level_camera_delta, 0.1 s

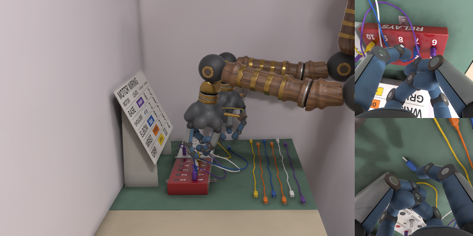R 168 539 1769, 0 100 1, 2 1 -100, 0, tips 0 18 150, 19 0 179, 0 -24 111, -20 0 179. L 44 482 1414, -16 97 21, 59 26 -76, 0, tips 0 -10 161, 20 0 179, 0 25 113, -20 0 179. Base. Camera 600, -2 25 97, 100 6 0

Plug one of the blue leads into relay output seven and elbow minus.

R499513501500502500500t500503498i500500500m500498503r500500500 L500500500500500500501t500498498i501500500m500501500r500500500 B500500500
